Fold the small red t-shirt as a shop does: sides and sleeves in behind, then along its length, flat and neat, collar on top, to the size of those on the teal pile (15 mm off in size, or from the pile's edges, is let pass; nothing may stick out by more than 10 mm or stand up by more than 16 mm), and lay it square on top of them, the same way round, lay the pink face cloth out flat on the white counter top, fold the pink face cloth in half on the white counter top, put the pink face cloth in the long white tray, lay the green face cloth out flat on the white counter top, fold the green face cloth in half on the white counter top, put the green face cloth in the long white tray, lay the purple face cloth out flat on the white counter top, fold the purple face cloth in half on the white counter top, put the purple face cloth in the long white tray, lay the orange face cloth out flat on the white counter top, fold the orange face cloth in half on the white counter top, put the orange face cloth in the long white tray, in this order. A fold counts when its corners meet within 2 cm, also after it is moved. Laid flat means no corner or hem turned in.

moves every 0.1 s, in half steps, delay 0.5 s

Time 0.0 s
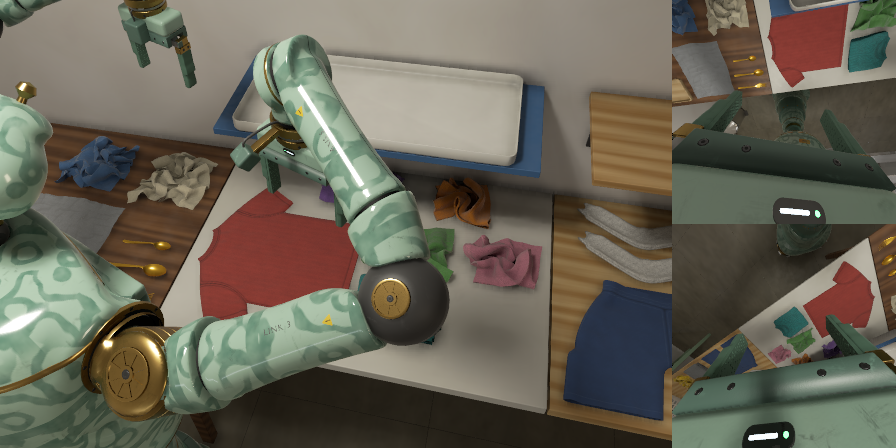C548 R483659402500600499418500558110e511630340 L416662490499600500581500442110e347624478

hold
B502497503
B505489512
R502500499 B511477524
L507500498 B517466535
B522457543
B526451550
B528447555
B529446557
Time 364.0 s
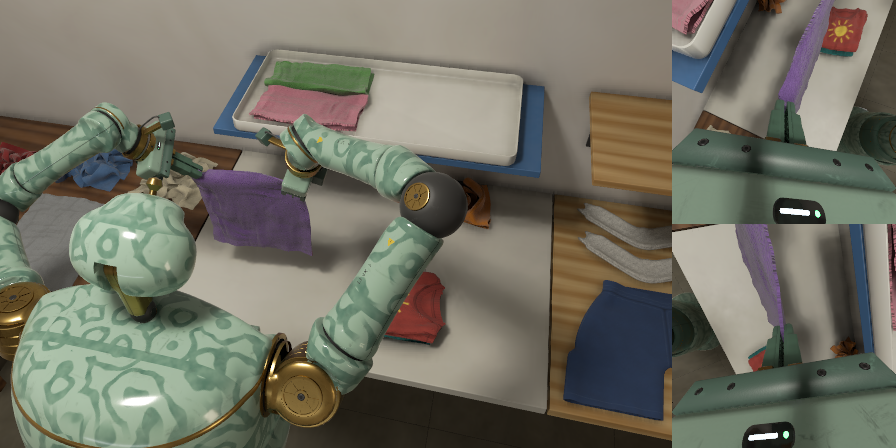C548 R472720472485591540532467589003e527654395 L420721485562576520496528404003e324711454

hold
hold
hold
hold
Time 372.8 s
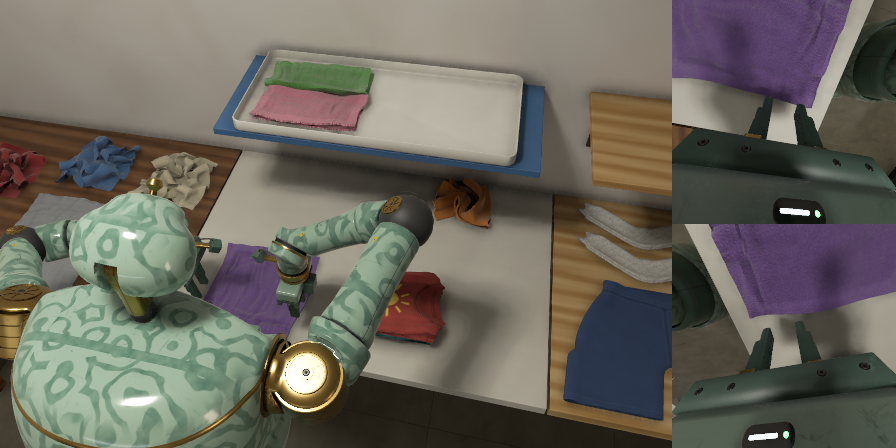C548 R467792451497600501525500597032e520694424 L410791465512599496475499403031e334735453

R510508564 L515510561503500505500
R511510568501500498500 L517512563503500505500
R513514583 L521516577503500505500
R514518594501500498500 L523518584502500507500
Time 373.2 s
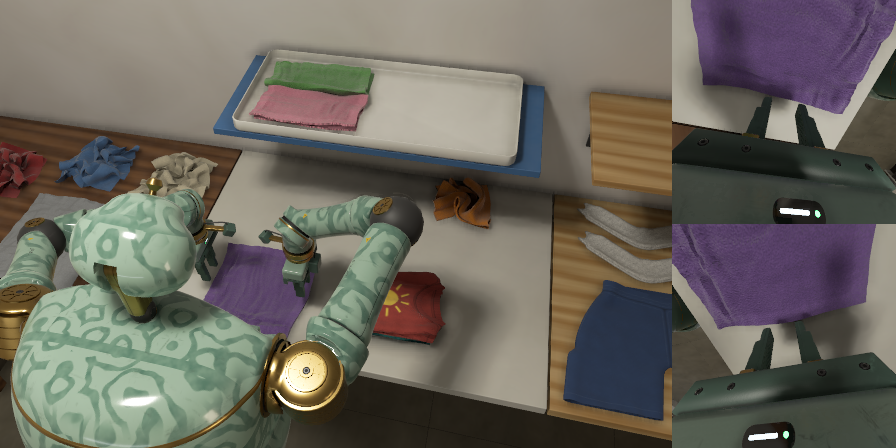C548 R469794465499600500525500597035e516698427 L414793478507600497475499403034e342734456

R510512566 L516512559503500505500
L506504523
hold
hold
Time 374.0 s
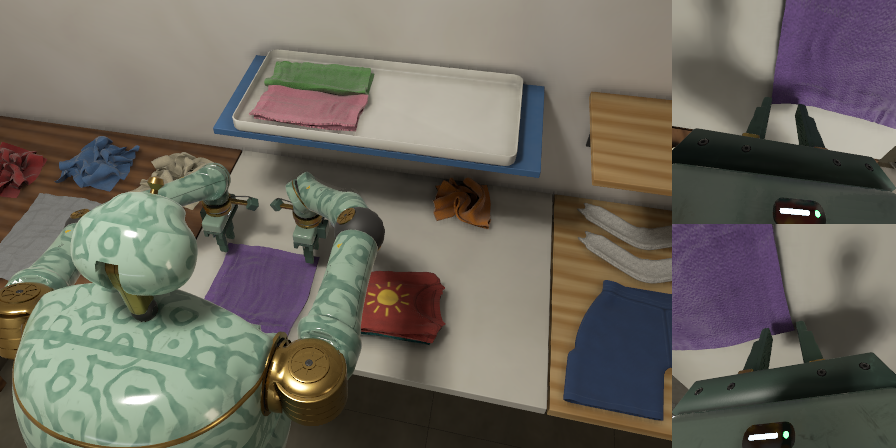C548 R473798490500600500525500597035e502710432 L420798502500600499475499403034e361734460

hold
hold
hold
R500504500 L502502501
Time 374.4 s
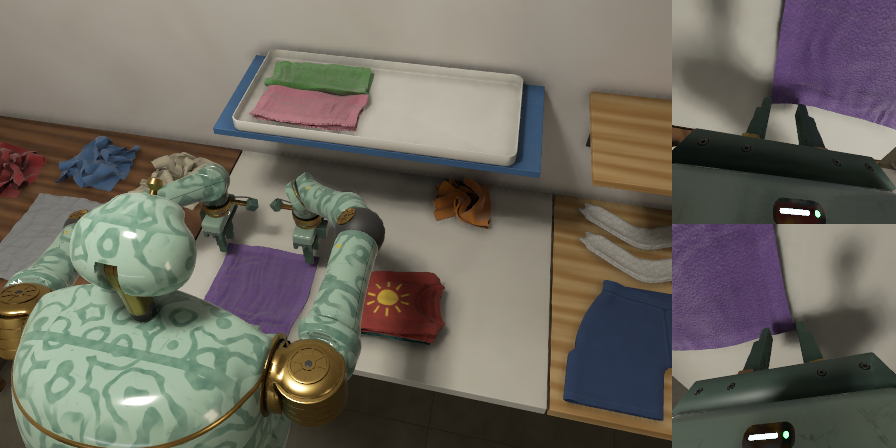C548 R473798490500600500525500597035e502710432 L419798502500600500475500403034e361734460

R500510500 L505508504
R500514500 L507514504
R502516499 L505516504
R502516499 L504516501
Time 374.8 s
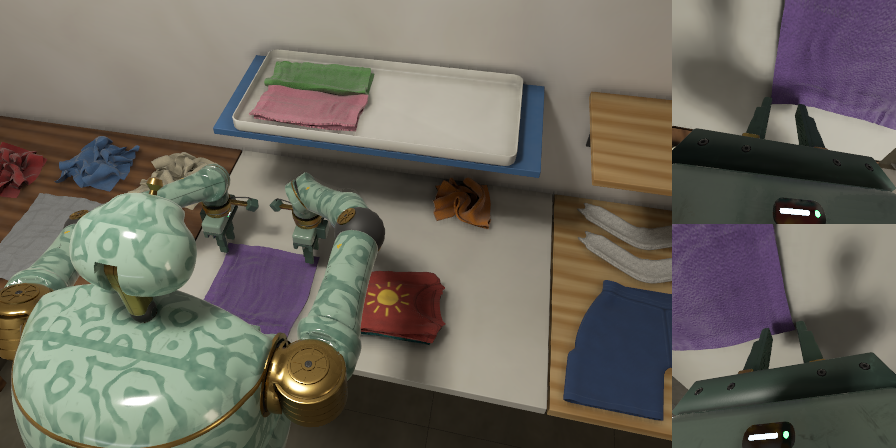C548 R473798490500600500525500597035e502710432 L420798502500600500475500403034e361735460

R500518500 L504516501
R500516500 L502516501
R500514500 L502514501
R500506500 L500508500
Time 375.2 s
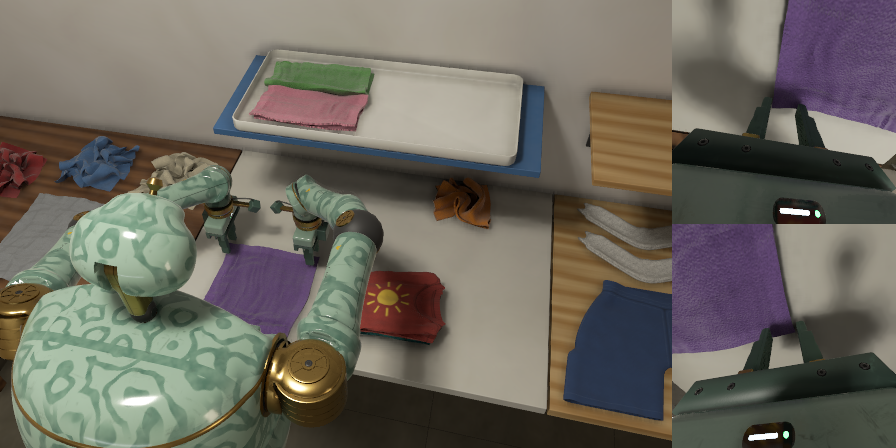C548 R473801490500600500525500597035e501712432 L421801503500600500475500403034e363736459

hold
hold
R499502498498500501497 L499504498498500499497
R497502495496500501492 L499504496498500501500
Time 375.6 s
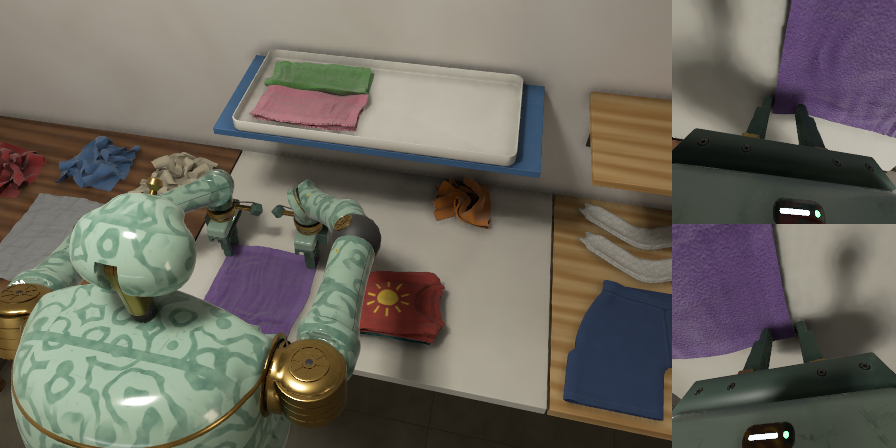C548 R473805491500600500525500597035e500715432 L421804503500600500475500403035e365737459

R498502493 L498504493498500501493
R500502494498500501492 L498504491498500501490
R500500494496500501500 L498504493496500501500
R499502496496500501495 L498504493496500501492
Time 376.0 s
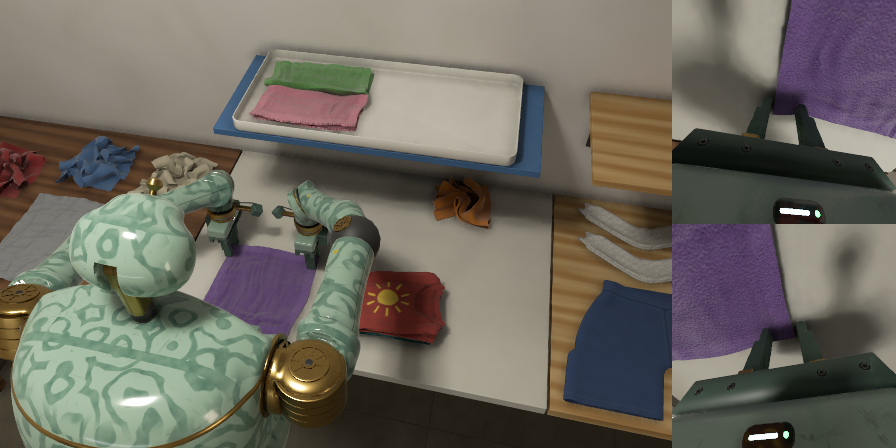C548 R473805490500600500525500597032e500715432 L421804503500600499475499403032e365737459

R499500496496500501500 L498502493496500501500
R500500494496500501495 L498504493498500501497
R498502493 L498502493497500503500
R498502493498500501497 L498502493495500503496
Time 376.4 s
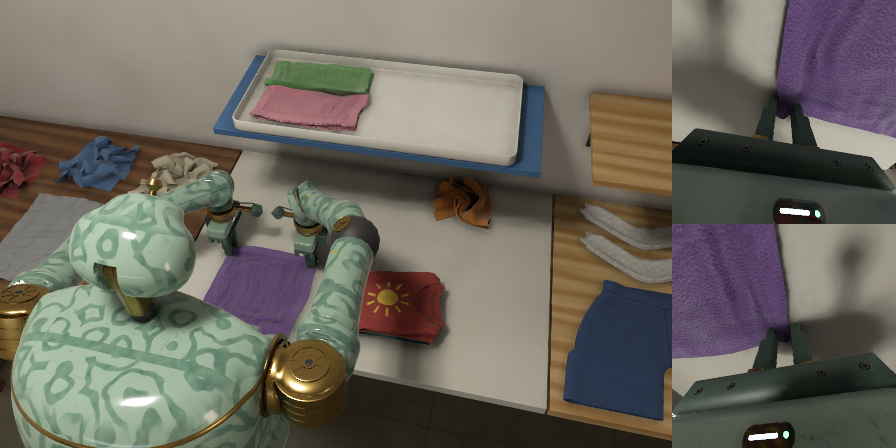C548 R473805489499600497525503597019e499715432 L421804502499600497475497403021e365737459

R498500493496500501500 L498502491
R500502494496500501500 L498502493496500501500
hold
L497502497
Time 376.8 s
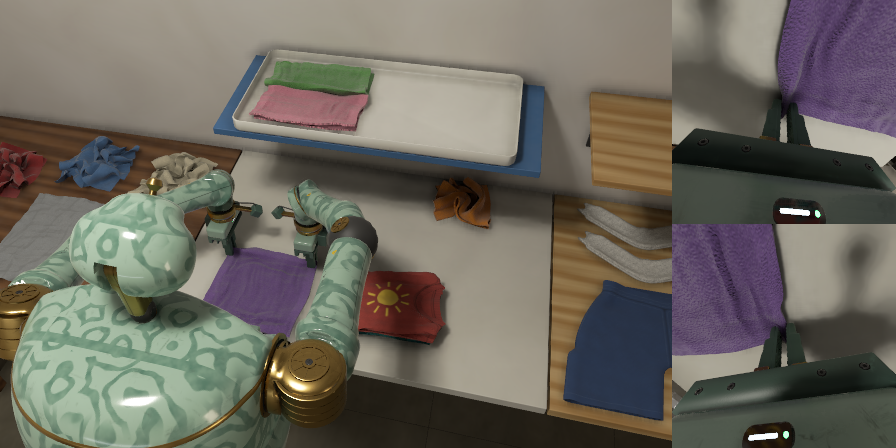C548 R472805488499600494525506597009e499716432 L421804501499600494475494403010e366737459

R501500498500500500490 L499502498500500500509
L499502498500500500490
hold
hold
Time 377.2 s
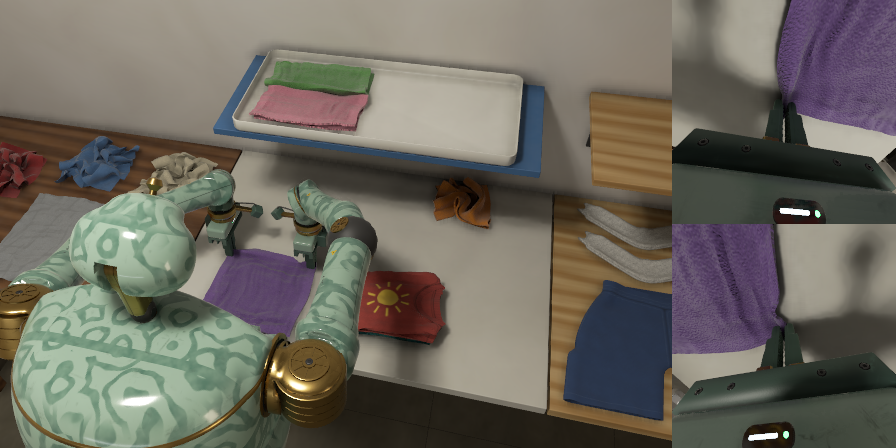C548 R472805487498600492524508597005e499716432 L421804500498600492475491404005e366737459

hold
hold
hold
hold
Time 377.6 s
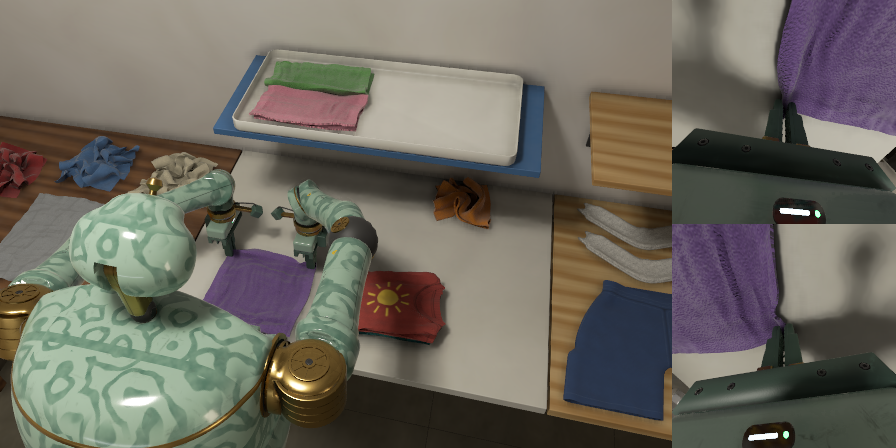C548 R472805487498600492524508597004e499716432 L421804500498600492475491404005e366737459

hold
R500488494502502501500 L497488495504500499500
R497474489506502500500 L495474490507500498500
R496464484508500500500 L494464486509500498500
R493460481508500500500 L493462481511500499500
R492460477508500500500 L492460477511500497500
R490460470508500500500 L492460472511500497500
R490462464508500500500 L489460466513500498500
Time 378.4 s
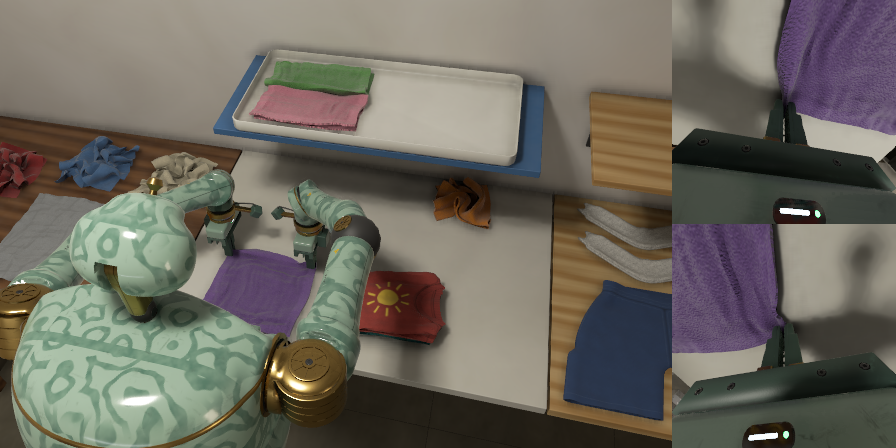C548 R472803486498600494525506597004e502713432 L420802499499600494475494403005e363736459

R488464457510502501500 L489462459513500498500
R486468450510502501500 L487468452514500496500
R484472447511500499500e522454484 L484472447514500496500
R483478445511500499500 L483478445513500498500
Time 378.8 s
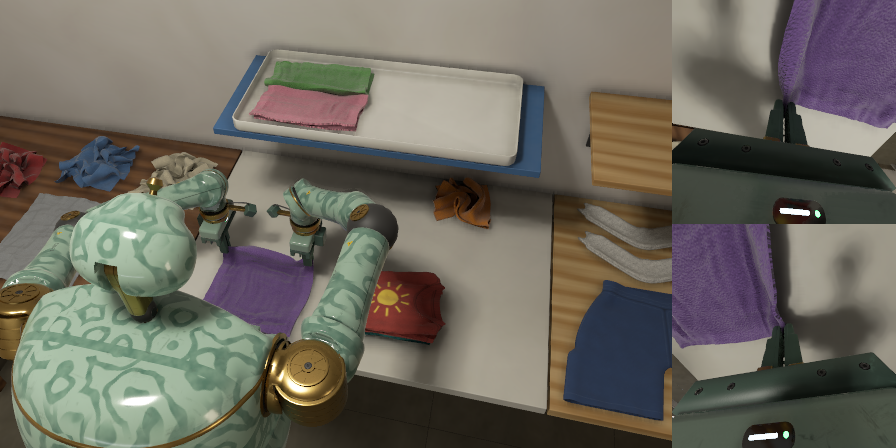C548 R470794482498600500525500597004e509703430 L419794494501600502475503403005e354734459

R482484442510500501500 L484484443513500498500
R482494440510500501500 L484492441514500496500
R482500440511502499500 L484500441514500496500
R482506442511502499500 L484506443514500496500
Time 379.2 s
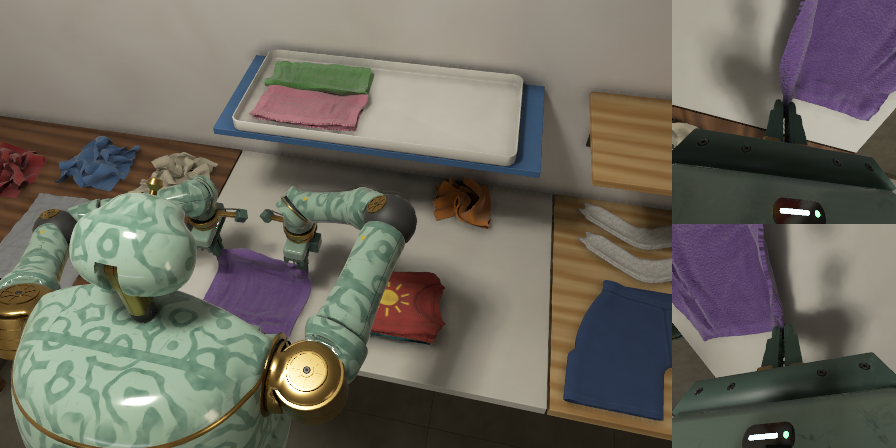C548 R468788472497600508526493596004e516694426 L416787484504599513475513404005e344731458

R483512445510502501500 L484512447515500498500
R486520450510500501500 L487520452515500498500e485528481
R486526456511500499500 L488526457513500498500
R488530463511500499500 L489528461513500498500
